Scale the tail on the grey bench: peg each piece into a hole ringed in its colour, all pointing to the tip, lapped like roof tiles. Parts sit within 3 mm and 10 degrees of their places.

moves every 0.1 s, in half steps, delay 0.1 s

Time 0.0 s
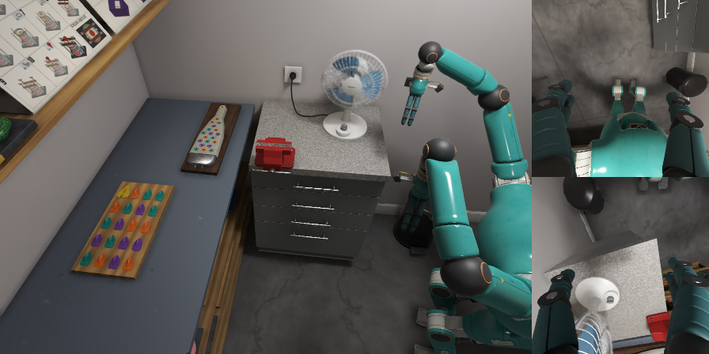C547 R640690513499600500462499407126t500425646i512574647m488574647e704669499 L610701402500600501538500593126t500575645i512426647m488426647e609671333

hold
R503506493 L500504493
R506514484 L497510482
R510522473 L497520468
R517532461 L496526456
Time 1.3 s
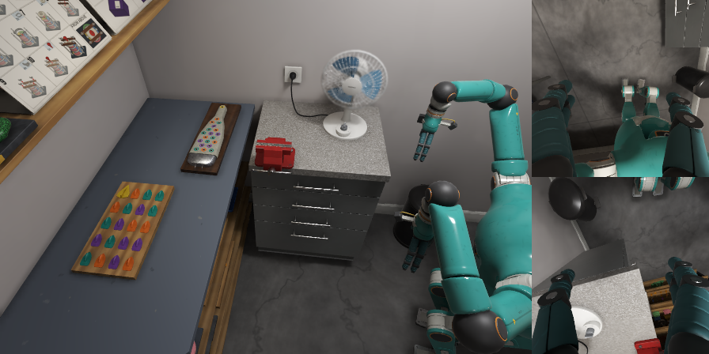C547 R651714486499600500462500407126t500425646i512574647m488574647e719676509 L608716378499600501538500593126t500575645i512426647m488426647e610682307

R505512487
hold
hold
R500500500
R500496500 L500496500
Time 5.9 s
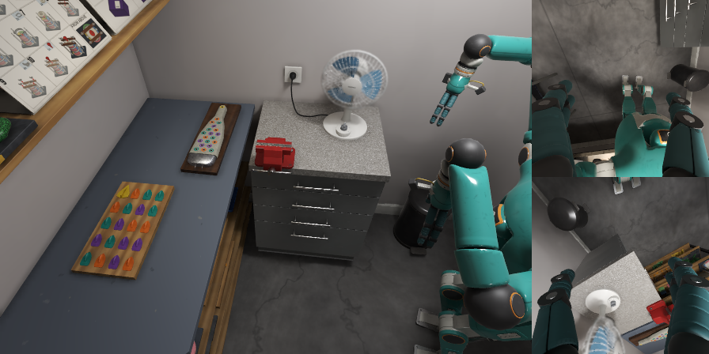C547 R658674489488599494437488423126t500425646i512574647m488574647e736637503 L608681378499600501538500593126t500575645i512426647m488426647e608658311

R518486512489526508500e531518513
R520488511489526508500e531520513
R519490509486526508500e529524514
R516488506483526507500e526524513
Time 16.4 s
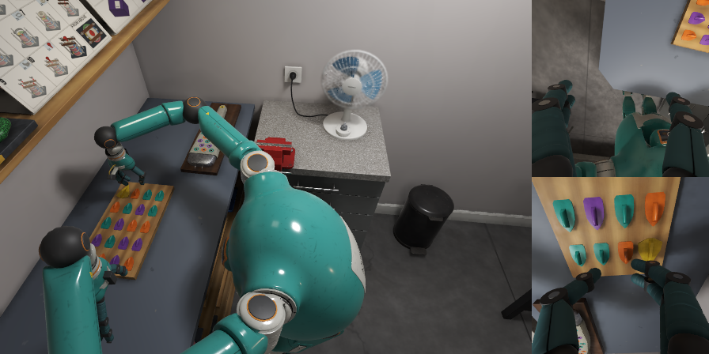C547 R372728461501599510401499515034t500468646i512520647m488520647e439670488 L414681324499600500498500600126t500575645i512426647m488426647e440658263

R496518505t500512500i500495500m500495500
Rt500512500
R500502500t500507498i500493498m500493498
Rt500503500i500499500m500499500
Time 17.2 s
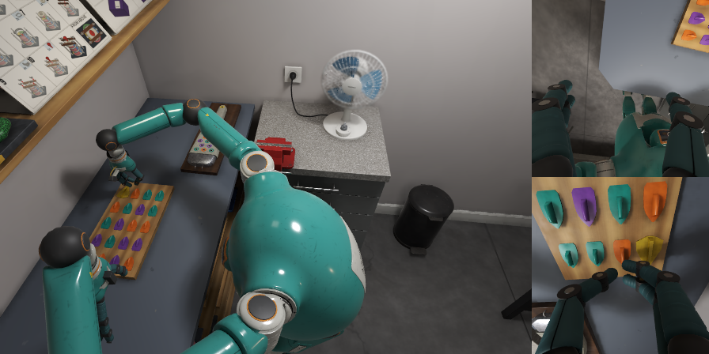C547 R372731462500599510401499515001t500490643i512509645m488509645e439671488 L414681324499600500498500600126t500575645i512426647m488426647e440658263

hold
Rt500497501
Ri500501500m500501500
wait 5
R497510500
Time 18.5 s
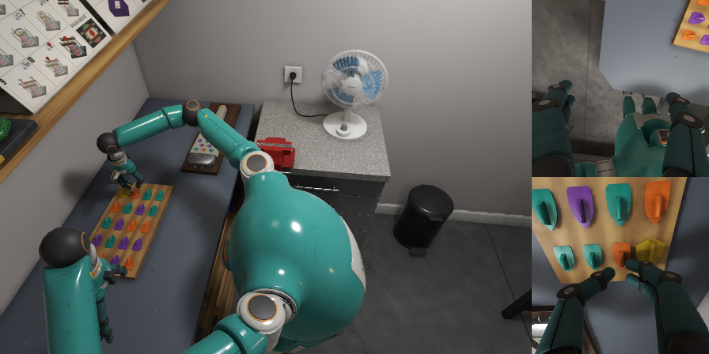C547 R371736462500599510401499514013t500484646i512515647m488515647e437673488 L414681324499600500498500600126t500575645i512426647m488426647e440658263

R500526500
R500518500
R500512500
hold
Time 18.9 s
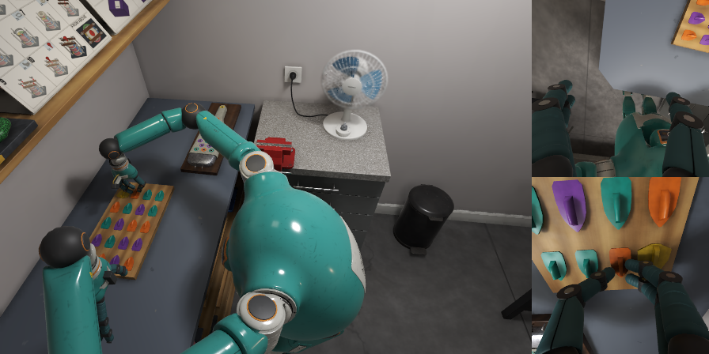C547 R370741462500599510401499514013t500484646i512515647m488515647e437675488 L414681324499600500498500600126t500575645i512426647m488426647e440658263

hold
Rt500505500i500495500m500495500
Rt500506500
Rt500506500i500494500m500494500
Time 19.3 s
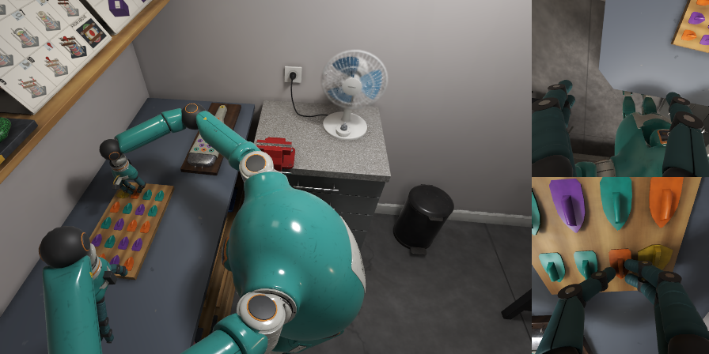C547 R370741462500599510401499514007t500487646i512512647m488512647e437675488 L414681324499600500498500600126t500575645i512426647m488426647e440658263

R500500500t500506500i500494500m500494500
Rt500506500i500499500m500494500
Rt500503499i500497499m500498499
Rt500506496i500494497m500496497
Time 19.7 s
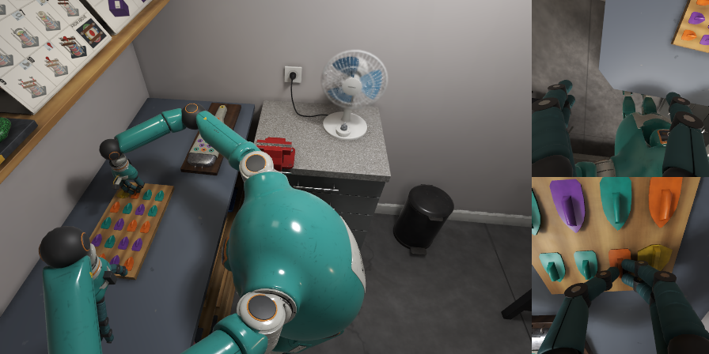C547 R370741462500599510401499514002t500491647i512510648m488509648e437675488 L414681324499600500498500600126t500575645i512426647m488426647e440658263

hold
Rt500507497i500492497m500494497
Ri500493498
R500492500
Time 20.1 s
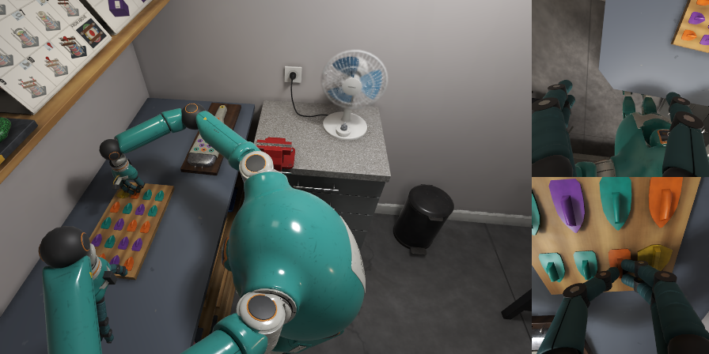C547 R370741462500599510401499514001t500491646i512509647m488508646e437675488 L414681324499600500498500600126t500575645i512426647m488426647e440658263

R500482500
R501466502
R505452507
R514442524e519470513
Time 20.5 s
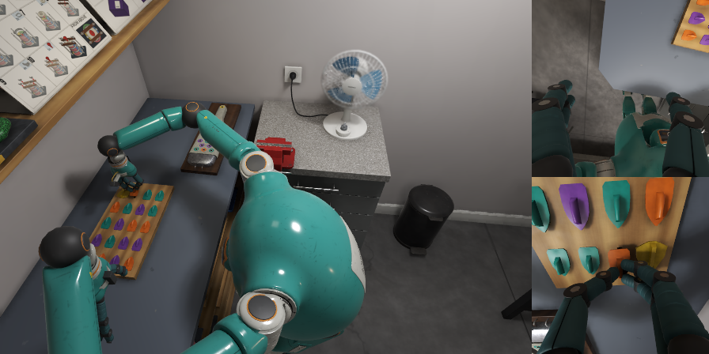C547 R371736462500599510401499514001t500491646i512509647m488508647e437674488 L414681324499600500498500600126t500575645i512426647m488426647e440658263

R524440542
R538452561
R550466578
R555482586
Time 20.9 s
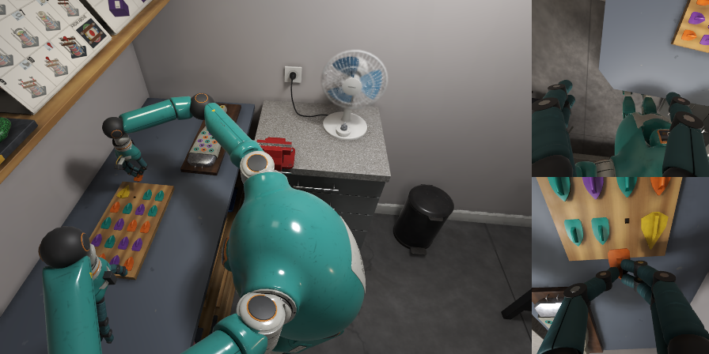C547 R377724473500599510401498514001t500491646i512509647m488508647e445668493 L414681324499600500498500600126t500575645i512426647m488426647e440658263

R555492586
R555498586
R555500586
R554500587
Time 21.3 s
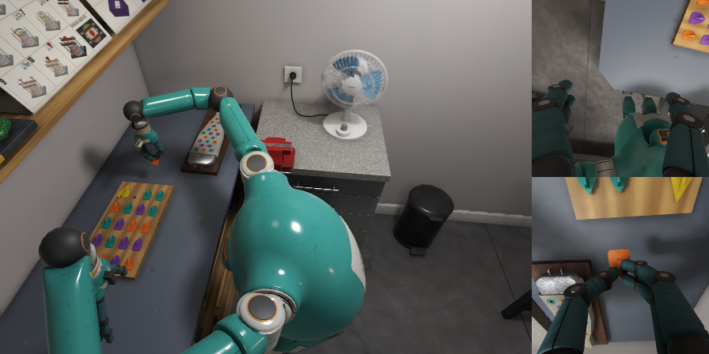C547 R390722492500599510401498514001t500491646i512509647m488508647e460667502 L414681324499600500498500600126t500575645i512426647m488426647e440658263

R554500587500502500500
R555500586
R555500586
R554500587
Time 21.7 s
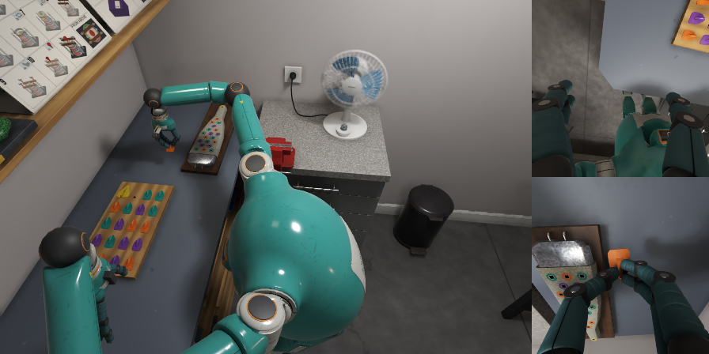C547 R403722514500600510401498515001t500491646i512509647m488508647e478666508 L414681324499600500498500600126t500575645i512426647m488426647e440658263

R555500589
R557500587
R555500586
R555500586
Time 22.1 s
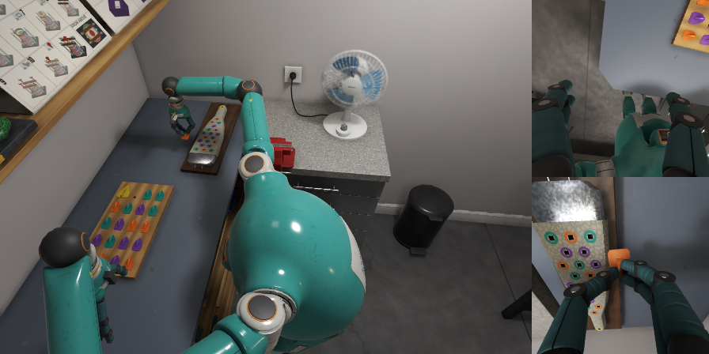C547 R416723533500600510401498515001t500491646i512509647m488508647e488665509 L414681324499600500498500600126t500575645i512426647m488426647e440658263

R554498587e524504503
R554500587m500495499e521508502
R555500586
R555500586502502499500
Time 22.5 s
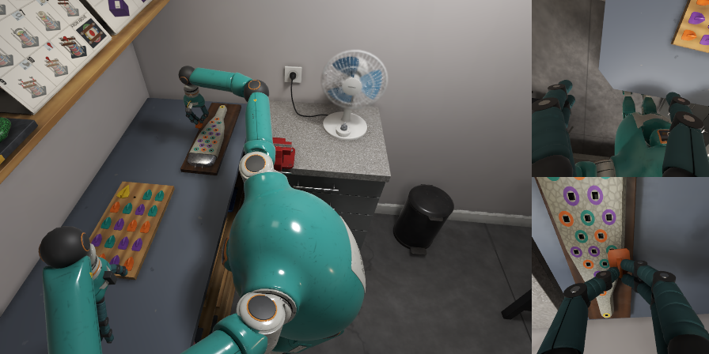C547 R428723552499600510401498515001t500491646i512508647m488509647e493666509 L414681324499600500498500600126t500575645i512426647m488426647e440658263

R554500584
R550502578
R545502571
R535504556
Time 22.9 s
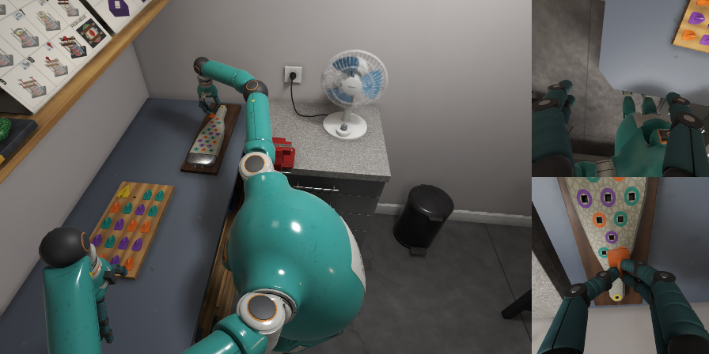C547 R438723568500599510401498516001t500491646i512508647m488509647e492666509 L414681324499600500498500600126t500575645i512426647m488426647e440658263

R526506543
R517508527
R510506515
R503504505
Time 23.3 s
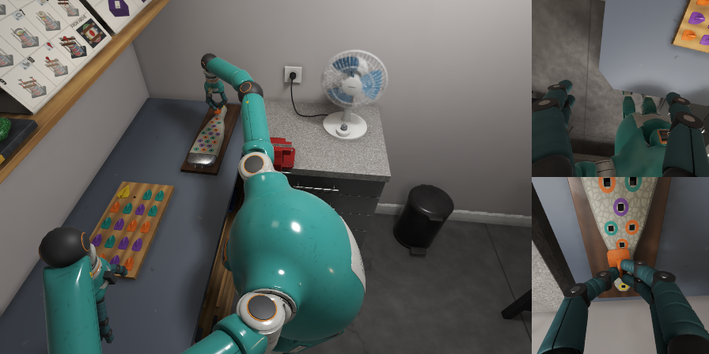C547 R443724577499599510401498516001t500491646i512508647m488509647e487668509 L414681324499600500498500600126t500575645i512426647m488426647e440658263

hold
hold
hold
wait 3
R496510498498504501500
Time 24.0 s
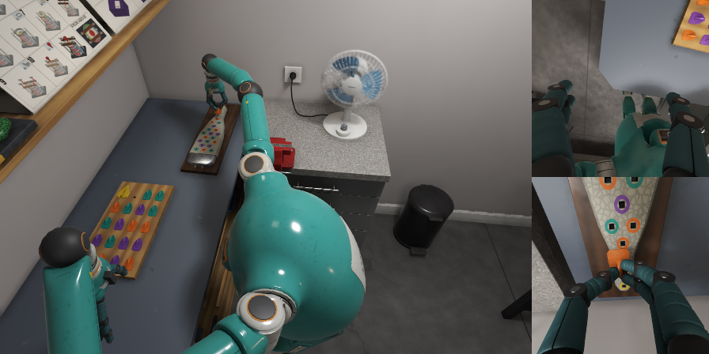C547 R443725577500599511401498516001t500491646i512508647m488509647e487668509 L414681324499600500498500600126t500575645i512426647m488426647e440658263

R493520497500508503500
R492524496501508502500
R495526496501508502500
R498524497
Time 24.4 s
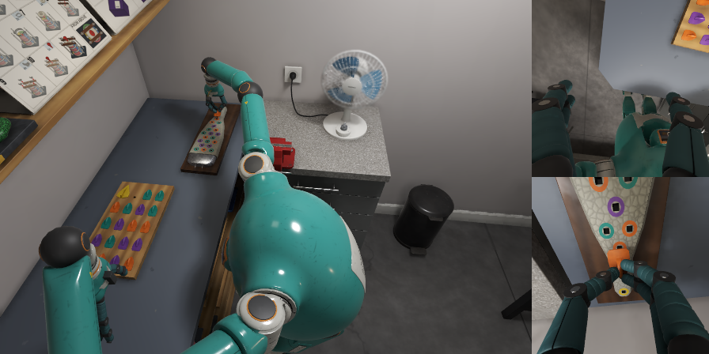C547 R442730576499599511402496522001t500491646i512508647m488509647e487668509 L414681324499600500498500600126t500575645i512426647m488426647e440658263

R499520498
R500516500
R500512500
hold
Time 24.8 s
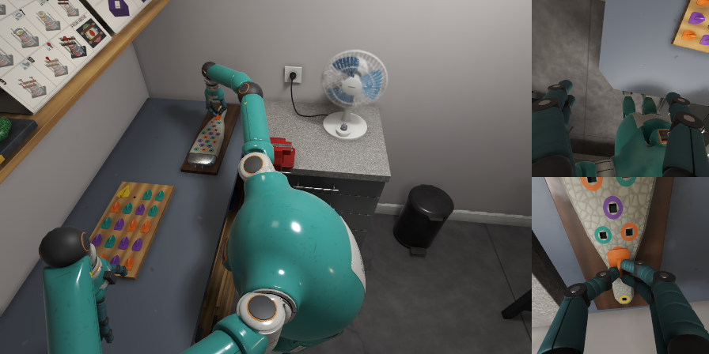C547 R442733576499599511403496522001t500491646i512508647m488509647e487668510 L414681324499600500498500600126t500575645i512426647m488426647e440658263

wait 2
R500502500t500504499i500497499m500497499
R500500500t500501500i500499500m500499500
Rt500498500i500502500m500502500
Rt500497500i500503500m500503500
Rt500496500i500504500m500504500
Rt500494500i500506500m500506500
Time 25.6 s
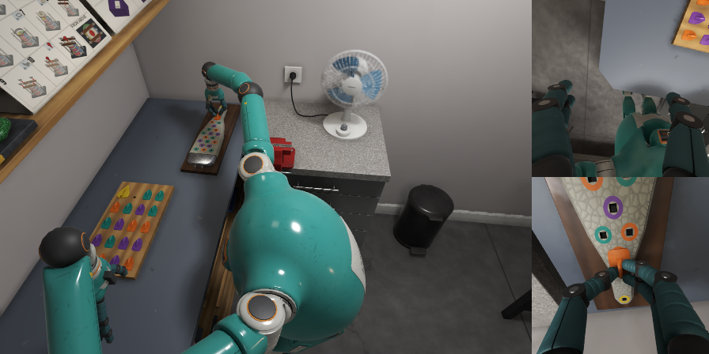C547 R442733576499599511403496522005t500488646i512511647m488511647e487668510 L414681324499600500498500600126t500575645i512426647m488426647e440658263

Rt500494499i500504499m500504499
Rt500497499
hold
R500496500t500501500
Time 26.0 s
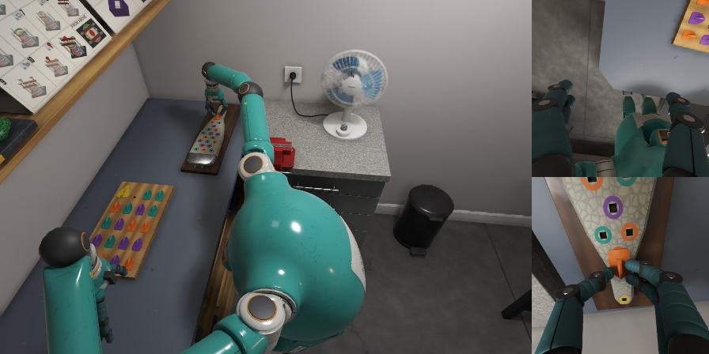C547 R442733576499599511403496522015t500483645i512515647m488515647e487668510 L414681324499600500498500600126t500575645i512426647m488426647e440658263

R500488500
R498480494
R489476478
R481476455
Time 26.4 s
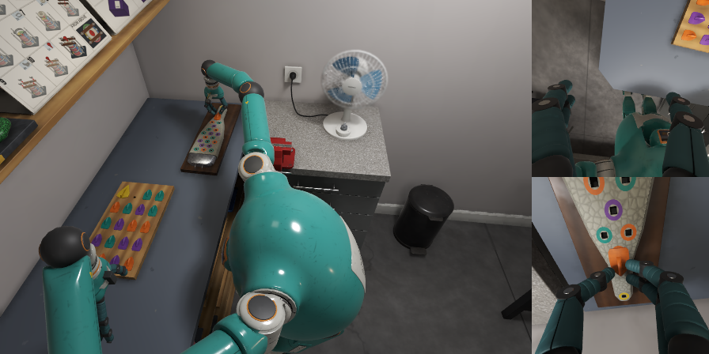C547 R441730575499599511403496522014t500484645i512515646m488515647e488668509 L414681324499600500498500600126t500575645i512426647m488426647e440658263

R473482431
R466490417500498500500
R462496404e530496498
R459498400e522502499
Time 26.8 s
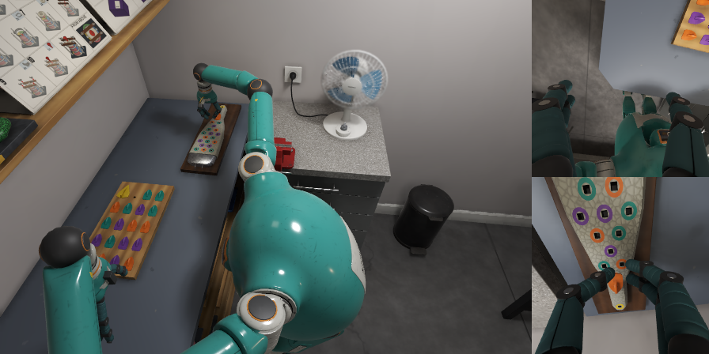C547 R435726559499599511402496521014t500484645i512515646m488515647e495665509 L414681324499600500498500600126t500575645i512426647m488426647e440658263

R457500398498498501500
R460500398
R460500398499498498500
R460502398
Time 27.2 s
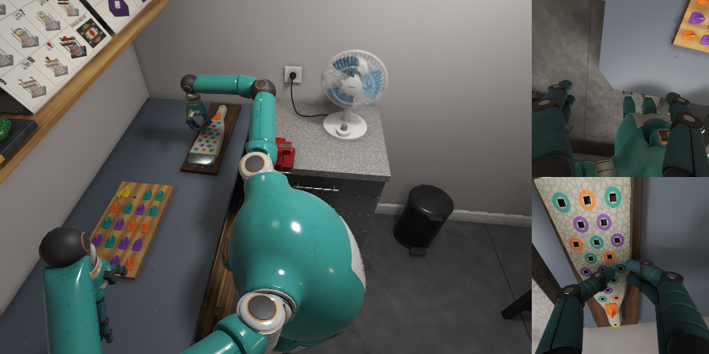C547 R425726533499599512402497520014t500484645i512515646m488515647e498664509 L414681324499600500498500600126t500575645i512426647m488426647e440658263

R459502397497498500500
R457500398
R459500400499498498500
R460500398
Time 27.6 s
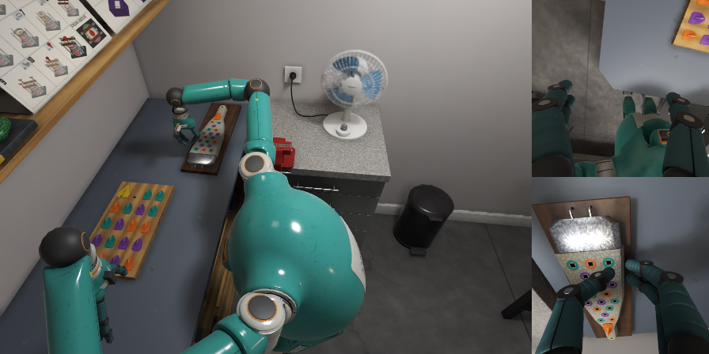C547 R417726513499599511402497519014t500484645i512515646m488515647e493664509 L414681324499600500498500600126t500575645i512426647m488426647e440658263

R460500398498498501500
R459500400498498501500
R459500400499498498500
R457500398
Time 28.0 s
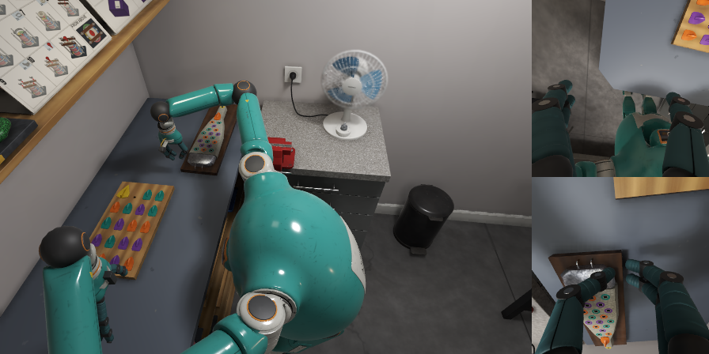C547 R407726488500599511401498517014t500484645i512515646m488515647e477666507 L414681324499600500498500600126t500575645i512426647m488426647e440658263

R460502398500498500500e425502480
R463506402e426500474
R465510412498498501500e429504472
R471520427497498500500e440508474
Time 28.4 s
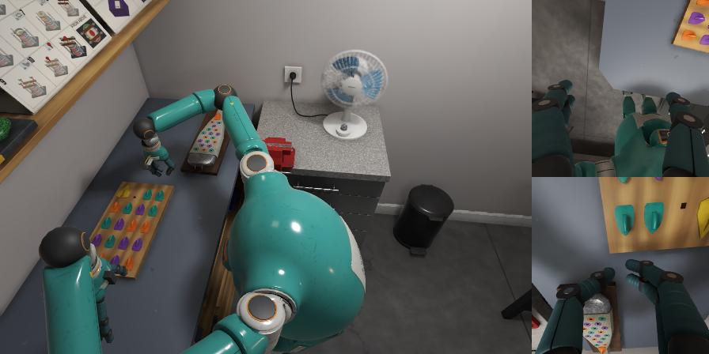C547 R399727466500599511401498516014t500484645i512515646m488515647e460667502 L414681324499600500498500600126t500575645i512426647m488426647e440658263

R479526449497498500500
R487532468499498498500
R494524485
R499516496
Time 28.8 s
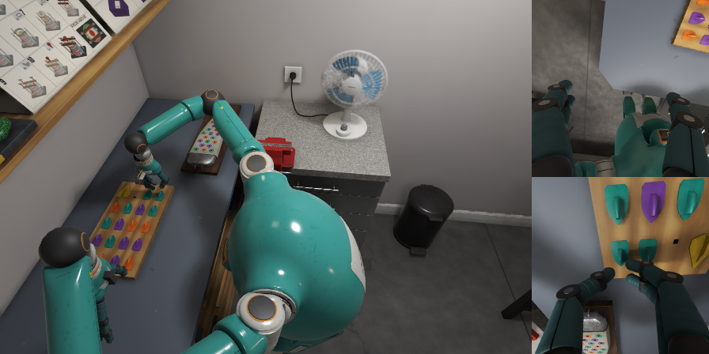C547 R395733458501599510401499515014t500484645i512515646m488515647e452669499 L414681324499600500498500600126t500575645i512426647m488426647e440658263

hold
R500502500
hold
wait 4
R501512502
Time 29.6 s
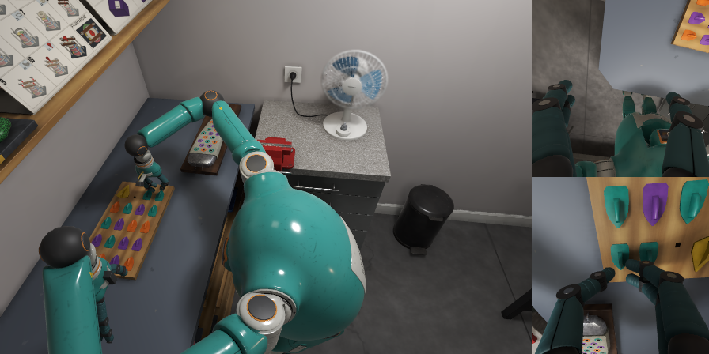C547 R395734458501599510401499515014t500484645i512515646m488515647e452669499 L414681324499600500498500600126t500575645i512426647m488426647e440658263

R500522503
R500526503
R500526500
R500520500
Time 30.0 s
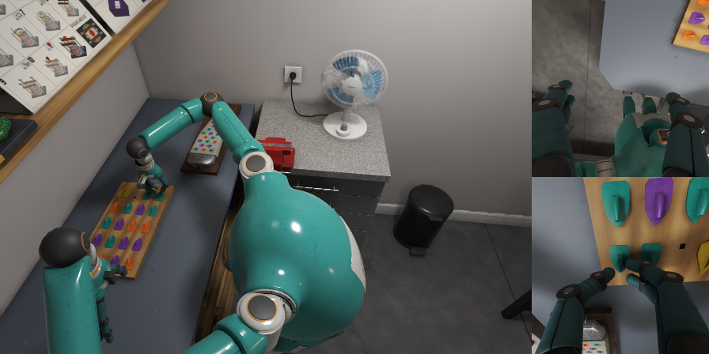C547 R395738458501599510401499515014t500484645i512515646m488515647e452671499 L414681324499600500498500600126t500575645i512426647m488426647e440658263

R500512500
R500506500
hold
hold
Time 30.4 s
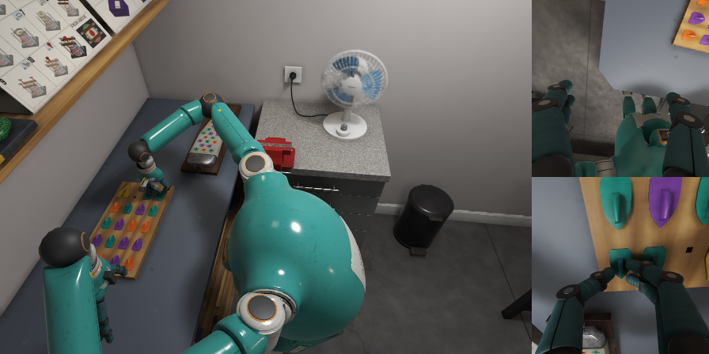C547 R395741458501599510401499515014t500484645i512515646m488515647e452672499 L414681324499600500498500600126t500575645i512426647m488426647e440658263

Rt500505500i500495500m500495500
hold
Rt500505500i500495500m500495500
Rt500505500i500495500m500495500
Rt500505500i500495500m500495500
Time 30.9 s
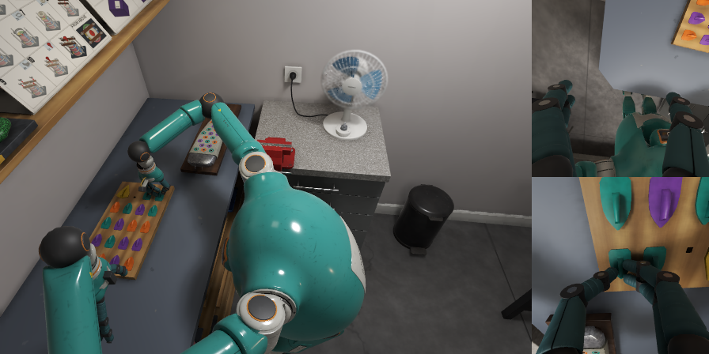C547 R395741458501599510401499515005t500489645i512511647m488511647e452672499 L414681324499600500498500600126t500575645i512426647m488426647e440658263

Rt500499500i500499500m500495500
Rt500502499i500497499m500498499
Rt500506497i500495498m500496498
Rt500507497m500498498
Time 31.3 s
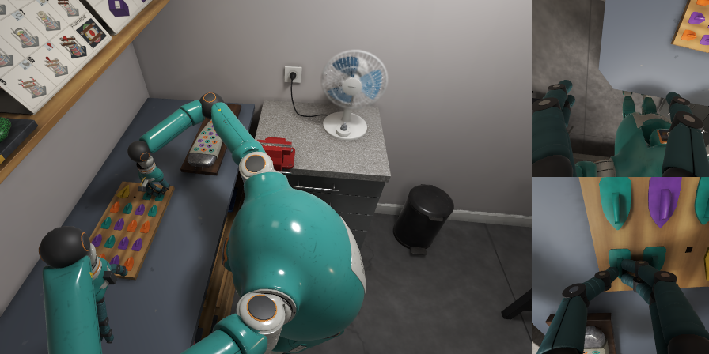C547 R395741458501599510401499515002t500489646i512510647m488508647e452672499 L414681324499600500498500600126t500575645i512426647m488426647e440658263

Rt500507497i500495498m500497498
hold
Rt500506498m500496499
hold
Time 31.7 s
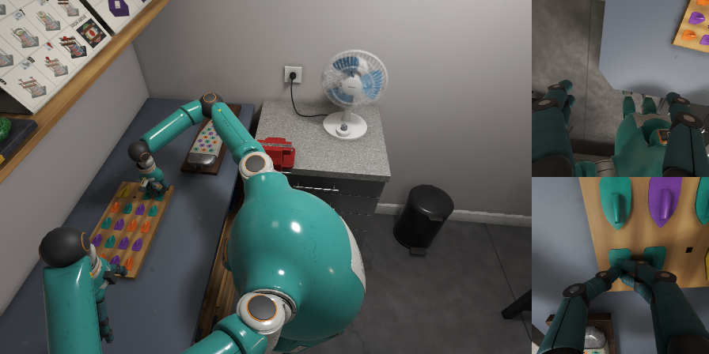C547 R395741458501599510401499515001t500491645i512509647m488508646e452672499 L414681324499600500498500600126t500575645i512426647m488426647e440658263

R500496500
R500488500
R501472502
R501456504
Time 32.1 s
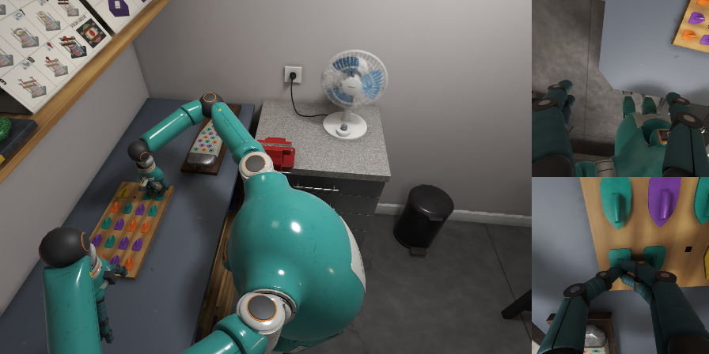C547 R395739458501599510401499515001t500491646i512509647m488509647e452671499 L414681324499600500498500600126t500575645i512426647m488426647e440658263

R507446517
R518442539
R528446564
R537460584
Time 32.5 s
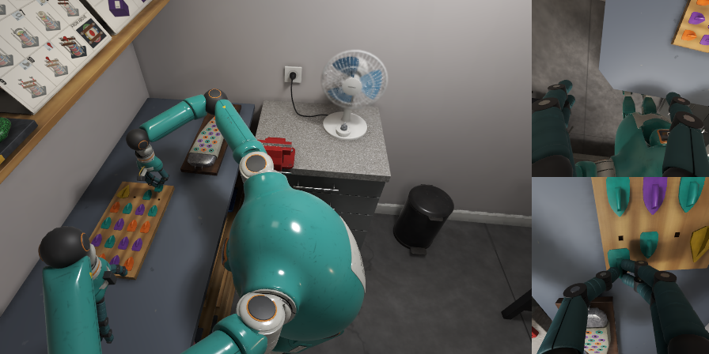C547 R398727464500599510401499515001t500491646i512509647m488509647e461667502 L414681324499600500498500600126t500575645i512426647m488426647e440658263

R544478594
R545490598
R545496598
R546500600500502500500
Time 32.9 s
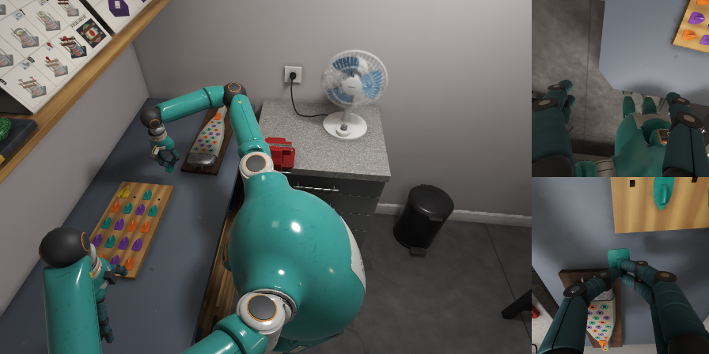C547 R407723486500600510401499515001t500491646i512509647m488509647e479666508 L414681324499600500498500600126t500575645i512426647m488426647e440658263

R546500600
R546500600
R543500599e556500502
R543500599
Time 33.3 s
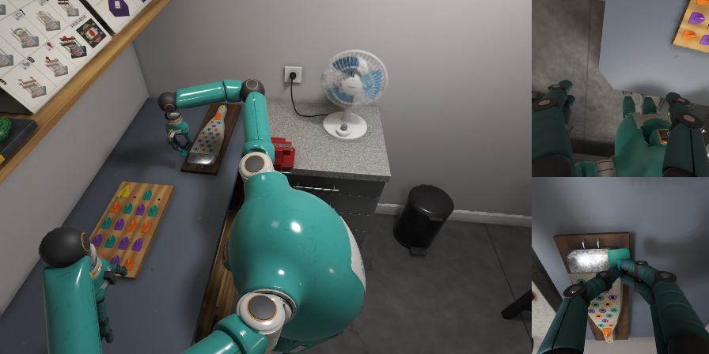C547 R418723508500600509401499515001t500491646i512509647m488509647e493665509 L414681324499600500498500600126t500575645i512426647m488426647e440658263

R545500598
R546500600
R545500598
R545500598
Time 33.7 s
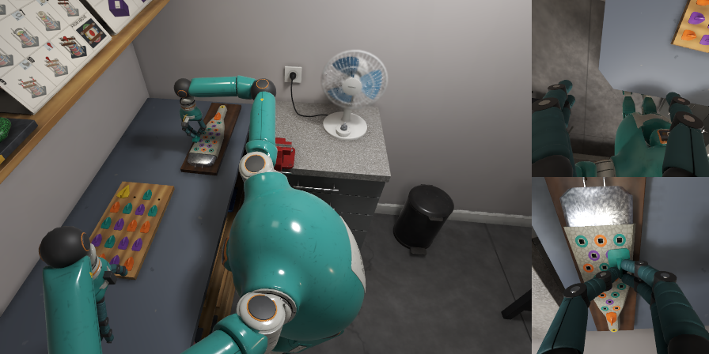C547 R426723527500600509401499515001t500491646i512509647m488509647e499664508 L414681324499600500498500600126t500575645i512426647m488426647e440658263

R546500600m500495498e513506501
R545500598502502499500
R541502593
R538506586
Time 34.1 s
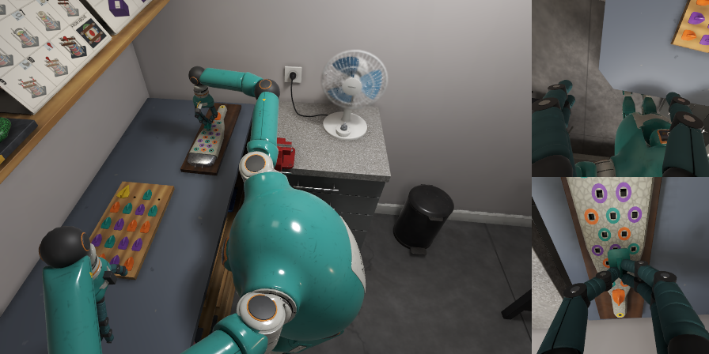C547 R437723552500600509401499516001t500491646i512509647m488509647e501665509 L414681324499600500498500600126t500575645i512426647m488426647e440658263

R533508572
R525512556
R516514537
R509514520
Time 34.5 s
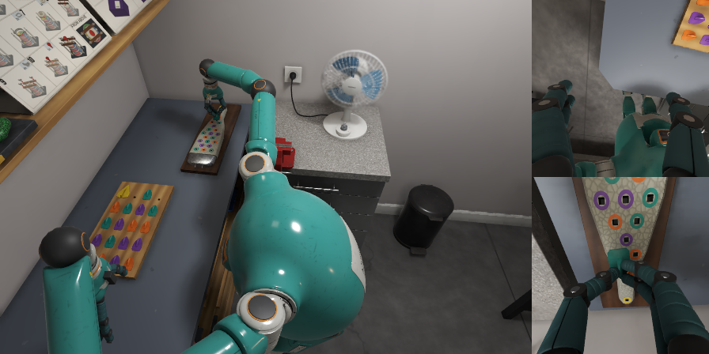C547 R443725565500600510401499516001t500491646i512509647m488509647e498665509 L414681324499600500498500600126t500575645i512426647m488426647e440658263

R503510508
hold
hold
hold
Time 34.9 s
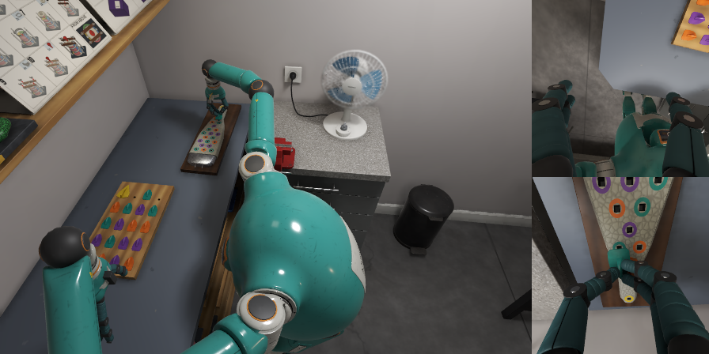C547 R445727568500599510401499516001t500491646i512509647m488509647e497666509 L414681324499600500498500600126t500575645i512426647m488426647e440658263

hold
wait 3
R500508500498504501500
R500514500
R500518500501504502500
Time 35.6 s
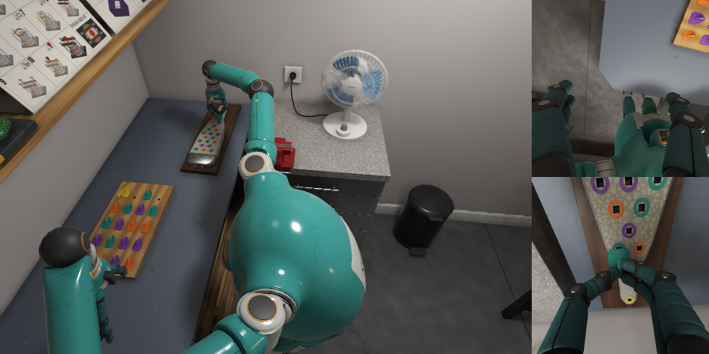C547 R445728568500600509402498518001t500491646i512509647m488509647e497666509 L414681324499600500498500600126t500575645i512426647m488426647e440658263

R500520500501506502500
R501516502
R500514500
R500510500
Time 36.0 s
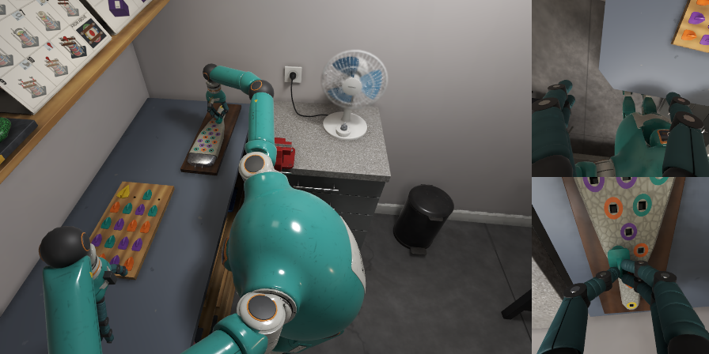C547 R445732568500600510402498521001t500491646i512509647m488509647e497666509 L414681324499600500498500600126t500575645i512426647m488426647e440658263

R500508500
hold
hold
hold
